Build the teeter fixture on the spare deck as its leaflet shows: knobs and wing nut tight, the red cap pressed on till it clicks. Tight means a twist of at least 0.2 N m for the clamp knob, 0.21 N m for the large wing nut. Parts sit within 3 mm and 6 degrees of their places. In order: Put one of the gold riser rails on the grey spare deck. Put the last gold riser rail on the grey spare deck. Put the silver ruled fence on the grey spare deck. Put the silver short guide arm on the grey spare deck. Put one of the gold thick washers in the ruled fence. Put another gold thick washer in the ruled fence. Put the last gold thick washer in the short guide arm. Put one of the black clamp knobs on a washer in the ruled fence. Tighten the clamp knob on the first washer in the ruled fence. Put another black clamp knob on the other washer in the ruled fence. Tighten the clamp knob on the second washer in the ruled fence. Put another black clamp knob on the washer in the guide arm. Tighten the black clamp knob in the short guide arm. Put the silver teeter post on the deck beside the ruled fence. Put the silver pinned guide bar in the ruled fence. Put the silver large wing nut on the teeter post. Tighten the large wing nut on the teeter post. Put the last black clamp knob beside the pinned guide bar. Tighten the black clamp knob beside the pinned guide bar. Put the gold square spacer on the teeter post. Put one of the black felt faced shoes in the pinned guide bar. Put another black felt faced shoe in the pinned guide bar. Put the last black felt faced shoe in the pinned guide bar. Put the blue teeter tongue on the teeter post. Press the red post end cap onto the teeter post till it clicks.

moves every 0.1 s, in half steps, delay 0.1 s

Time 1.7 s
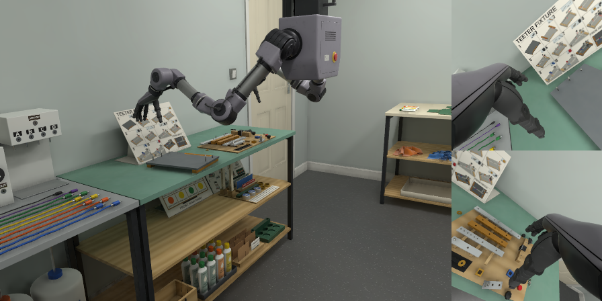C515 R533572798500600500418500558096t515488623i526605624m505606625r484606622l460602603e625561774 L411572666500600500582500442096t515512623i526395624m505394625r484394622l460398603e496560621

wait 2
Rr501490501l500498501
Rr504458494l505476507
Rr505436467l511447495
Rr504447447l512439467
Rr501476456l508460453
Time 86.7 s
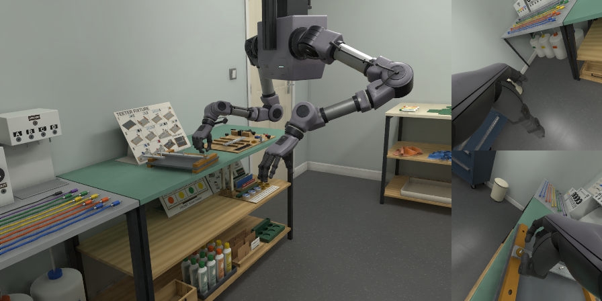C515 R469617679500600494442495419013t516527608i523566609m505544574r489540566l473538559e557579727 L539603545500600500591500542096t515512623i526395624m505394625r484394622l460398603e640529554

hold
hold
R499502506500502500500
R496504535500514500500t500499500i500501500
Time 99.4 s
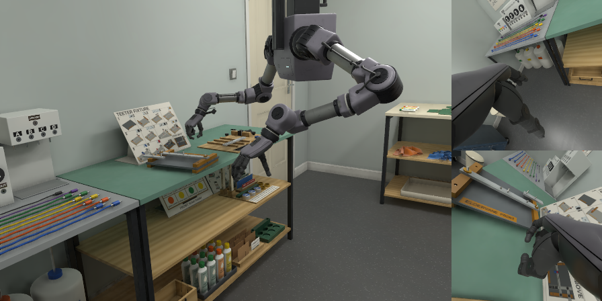C515 R455616750501600500424500435013t516526608i523566610m505544574r489540566l473537559e548558767 L516603546500600500599500514096t515512623i526395624m505394625r484394622l460398603e618529528

B489530422
B489530424
B489530425
B490527431
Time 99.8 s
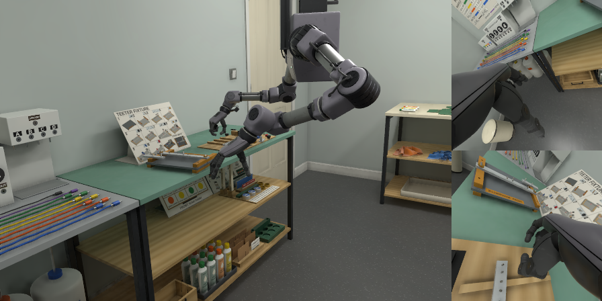C515 R487616765500600499411500454013t516526608i523566610m505544574r489540566l473537559e581558759 L499603552500600500600500490096t515512623i526395624m505394625r484394622l460398603e593529510

B491524437
B492521446
B493518454
B494514464
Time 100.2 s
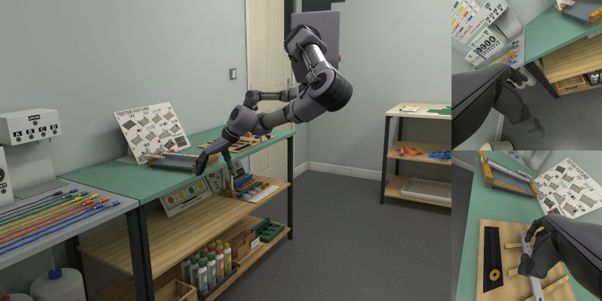C515 R514616770500600499404500471013t516526608i523566610m505544574r489540566l473537559e607558747 L487603559500600500596500472096t515512623i526395624m505394625r484394622l460398603e571529500

B496510475
B498505487
hold
hold
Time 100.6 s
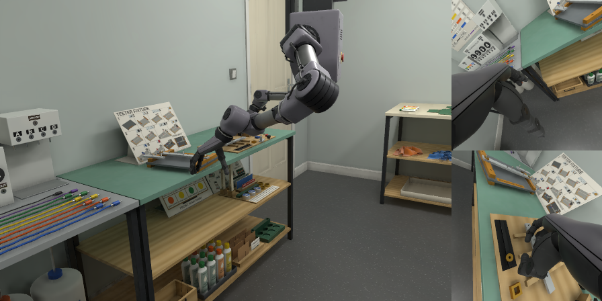C515 R523616771500600499403500477013t516526608i523566610m505544574r489540566l473537559e616558740 L483603561500600500594500466096t515512623i526395624m505394625r484394622l460398603e561529497

hold
hold
R506530496
R512560492
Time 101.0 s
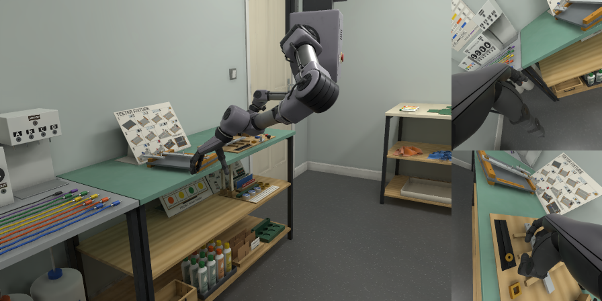C515 R523617771500600500403500477013t516526608i523566610m505544574r489540566l473537559e616558740 L483603562500600500594500466096t515512623i526395624m505394625r484394622l460398603e561529498

R511566490500502500500
R507556494
R503542499
R502532501
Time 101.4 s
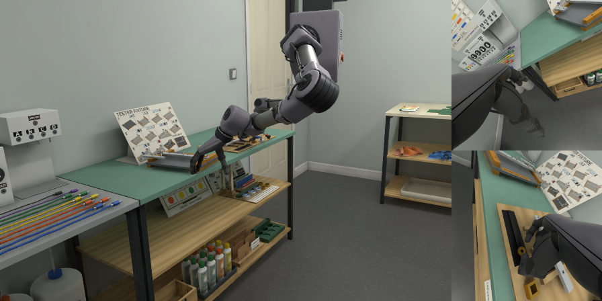C515 R525630769501600499402500478013t516526608i523566610m505544574r489540566l473537559e614563735 L483603562500600500594500466096t515512623i526395624m505394625r484394622l460398603e561529498

R500516500
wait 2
Rt500502500i500499500
Rt500505500i500495500
hold
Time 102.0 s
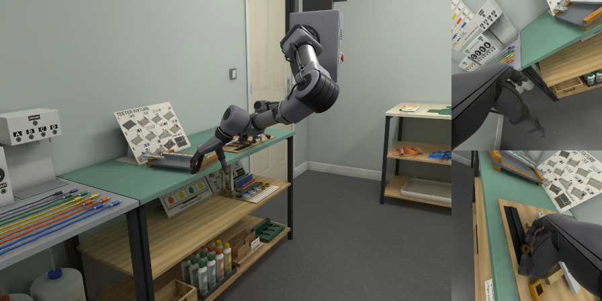C515 R525633769500600499402500478013t516527608i523566609m505544574r489540566l473537559e613565733 L483603562500600500594500466096t515512623i526395624m505394625r484394622l460398603e561529498

hold
Rt500502500i500496500
Rt500502500i500496500
Rt500498500i500499500
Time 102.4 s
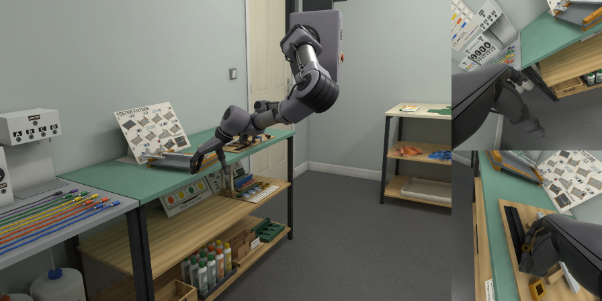C515 R525633769500600499402500478006t516531608i522561609m505544574r489540566l473537559e613565733 L483603562500600500594500466096t515512623i526395624m505394625r484394622l460398603e561529498

Rt500501499i500498499m500500499r500500499l500500499
R500498500t500502498i500498498m500500497r500500497l500500497
R496468498500496500500t501505498i500496498
R491436496500490500500m500500497r500500497
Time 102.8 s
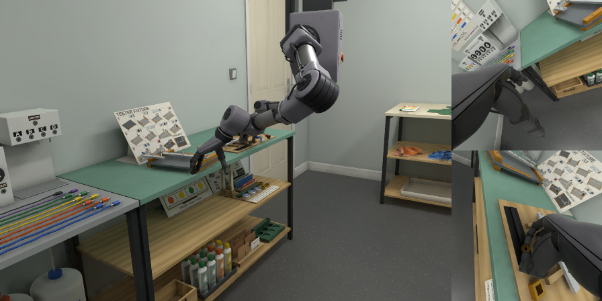C515 R525632769501600499403500478005t516531608i522559609m505544572r489540564l473538558e613565733 L483603562500600500594500466096t515512623i526395624m505394625r484394622l460398603e561529498

R482424492500482500500i500495499m500500497r500500497l500500498
R473430486500476500500t500504499m500500497l500500498
R473446486498476499500t500505499m500500497r500500497l500500498
R477458488498480499500i499494497m500500497r500501497l500500498
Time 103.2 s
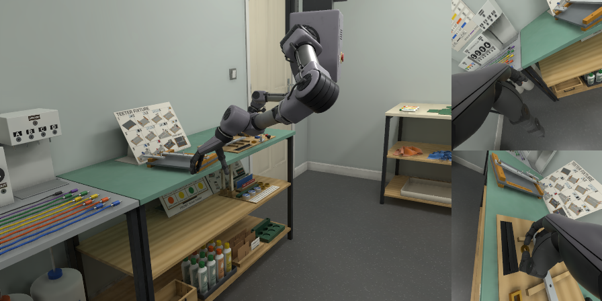C515 R521617767501600500407501464005t516531608i522559610m505544569r489540561l473537555e613560738 L483603562500600500594500466096t515512623i526395624m505394625r484394622l460398603e561529498

R488476493498488499500t501506498m500500497l500501498
hold
Rm500500497r500501498l500501498
hold
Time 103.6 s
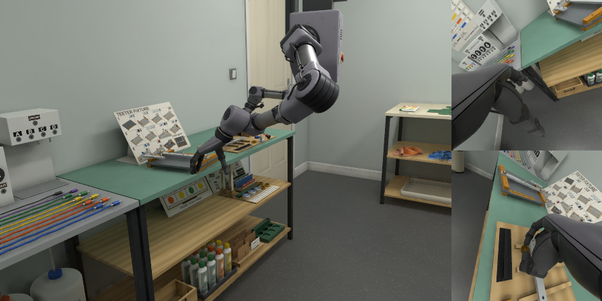C515 R519613766501600499410501457005t515531609i522558610m505544565r488541558l473538553e609560740 L483603562500600500594500466096t515512623i526395624m505394625r484394622l460398603e561529498

B501500501
Rm500501499r500501499l500501499 B506502508
B516506521
B528512535
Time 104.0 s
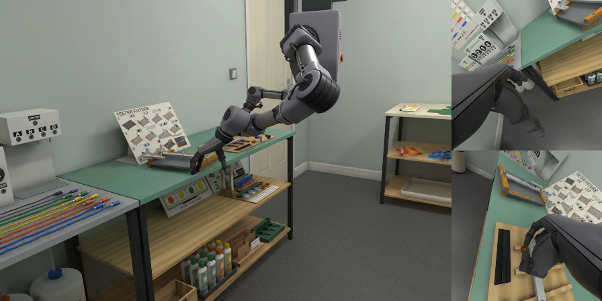C515 R515613765501600499410501456005t515531609i522558610m505544563r488543556l472539551e607560740 L483603560500600500595500468096t515512623i526395624m505394625r484394622l460398603e561529497

B539517548
B548521559
B554524568
B558526573
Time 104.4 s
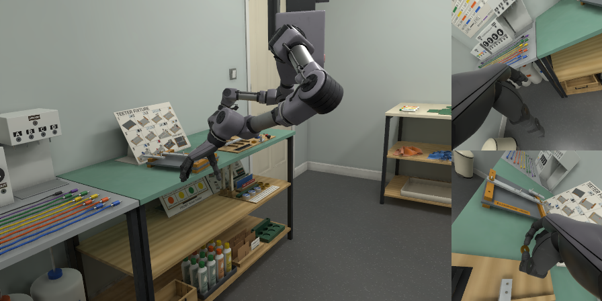C515 R476613750501600499418501443005t515531609i522558610m505545563r488543556l472540551e575560740 L475603543500600500598500483096t515512623i526395624m505394625r484394622l460398603e562529493

B558526574
B556525571
B551522565
B544519556
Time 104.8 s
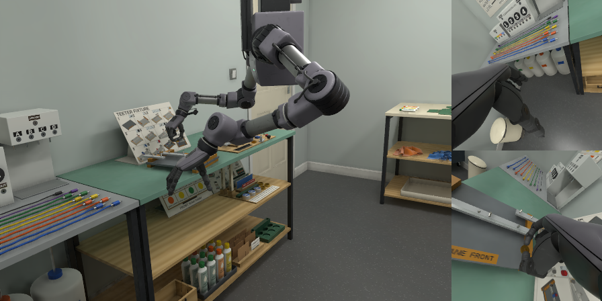C515 R424612718501600500433501426005t515531609i522558610m505545563r488543556l472540551e523560730 L468603516500600500600500505096t515512623i526395624m505394625r484394622l460398603e565529487

B536516546
B526511533
B514506519
hold
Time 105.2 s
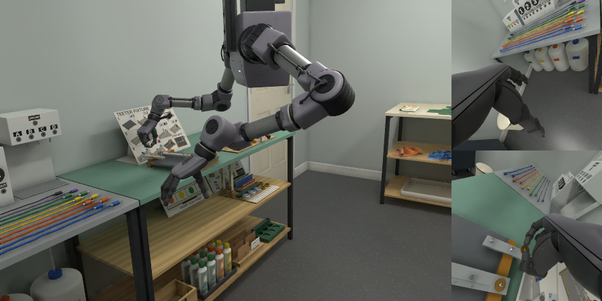C515 R398612695502600500442501418005t515531609i522558610m505545563r488543556l472540551e491560718 L467602499500600500599500517096t515512623i526395624m505394625r484394622l460398603e567529483

hold
hold
hold
hold
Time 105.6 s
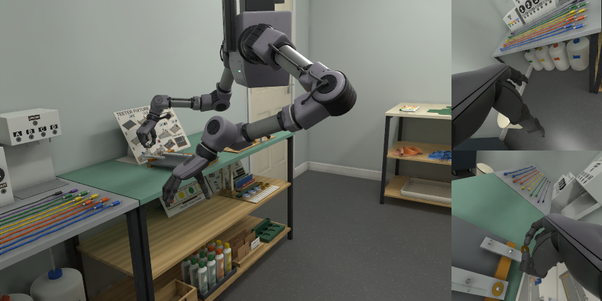C515 R398613695501600500443501418005t515531609i522558610m505545563r488543556l472540551e490560717 L468603500500600500598500517096t515512623i526395624m505394625r484394622l460398603e568529482

hold
R515514491498500499500
R529528484495502496500
R525532487
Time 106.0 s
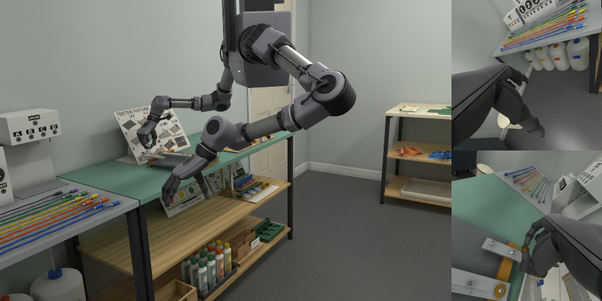C515 R400614693502600499443500418005t515531609i522558610m505545563r488543556l472540551e491560717 L468603499500600500598500517096t515512623i526395624m505394625r484394622l460398603e568529482

R509524495
R500514500
hold
hold
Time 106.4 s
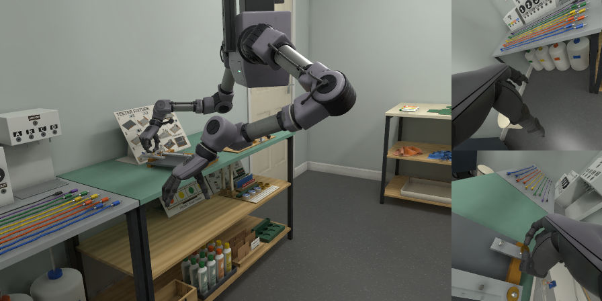C515 R402619692503600498442500419005t515531609i522558610m505545563r488543556l472540551e493562715 L468603499500600500598500517096t515512623i526395624m505394625r484394622l460398603e568529482

hold
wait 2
R502498501
hold
hold
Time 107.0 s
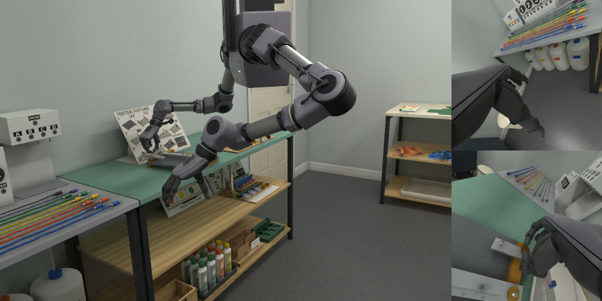C515 R402619692503600498442500419005t515531609i522558610m505545563r488543556l472540551e493562715 L468603499500600500598500517096t515512623i526395624m505394625r484394622l460398603e568529482

hold
R499502502
R497502503502500501500
R497504501504500502500
R498508499
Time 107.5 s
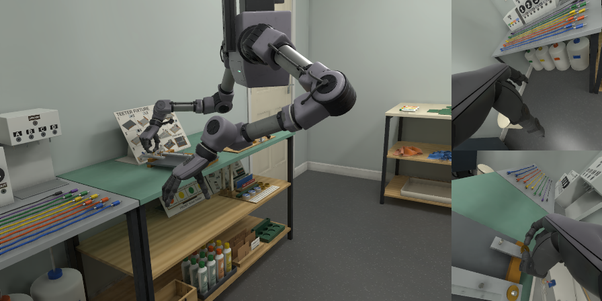C515 R402619693503600499442501419005t515531609i522558610m505545563r488543556l472540551e493562715 L468603499500600500598500517096t515512623i526395624m505394625r484394622l460398603e568529482

R501512498
R500512500
R499512502
R500512500
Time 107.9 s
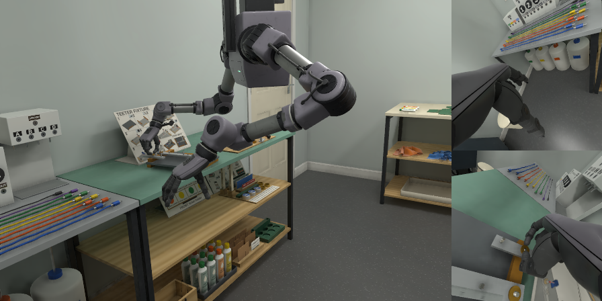C515 R402621692503600499442501419005t515531609i522558610m505545563r488543556l472540551e493563714 L468603499500600500598500517096t515512623i526395624m505394625r484394622l460398603e568529482

R500510500
R500508500
R500500500
hold
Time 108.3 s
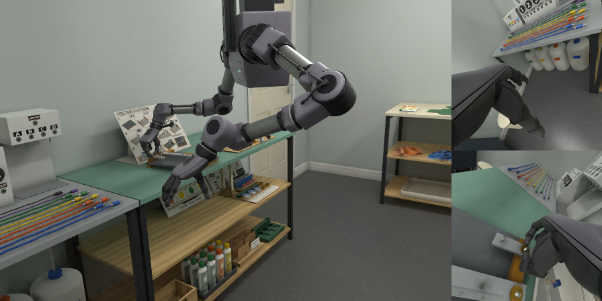C515 R402623692503600499442501419005t515531609i522558610m505545563r488543556l472540551e493564713 L468603499500600500598500517096t515512623i526395624m505394625r484394622l460398603e568529482

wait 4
Rt501505498i500495498l500501500
Rt501502499i500498499
Rt500499500i500501500l500499500
Rl500499500
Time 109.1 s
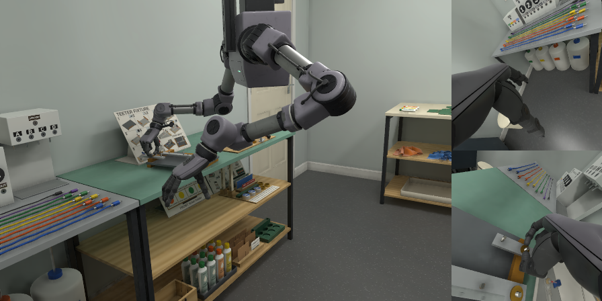C515 R402623692503600499442501419005t515531609i522558610m505545563r488543556l472540551e493564713 L468603499500600500598500517096t515512623i526395624m505394625r484394622l460398603e568529482

Rt500499500
Rt500497500i500504500m500499503r500499503l500499502
Rt500495500i501507500m500499506r500499505l500499504
Rt500497500r500499505l500499506
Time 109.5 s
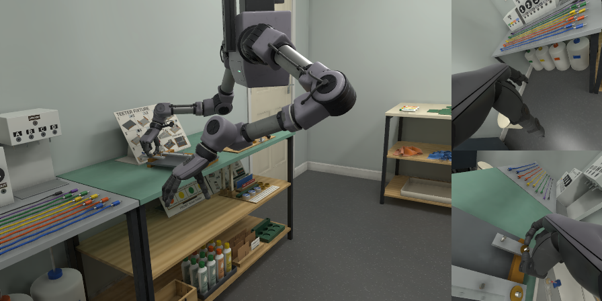C515 R402623692503600499442501419007t515530609i522560610m505545563r488543556l472539551e493564713 L468603499500600500598500517096t515512623i526395624m505394625r484394622l460398603e568529482

Rm500500506r500499505l500499505
Rm500500506r500499505l500499504
Rr500499504
R502488501r500499503l500500502
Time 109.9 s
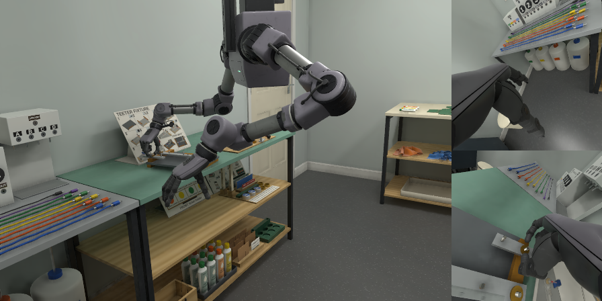C515 R402623692503600499442501419013t515527609i523566610m505544571r489541563l473538558e493564713 L468603499500600500598500517096t515512623i526395624m505394625r484394622l460398603e568529482

R502472501m500500501
R499456502
R499448502
R500462500
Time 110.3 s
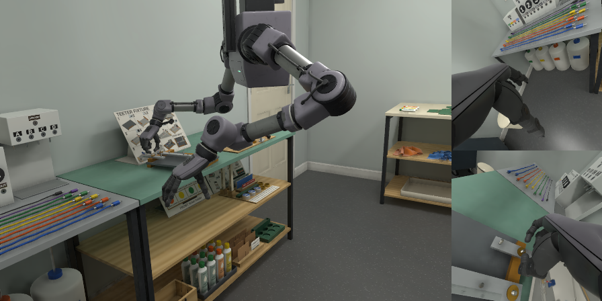C515 R402617692502600499442501419013t515527609i523566610m505544574r489540566l473537560e493561716 L468603499500600500598500517096t515512623i526395624m505394625r484394622l460398603e568529482

hold
R501498498
hold
hold
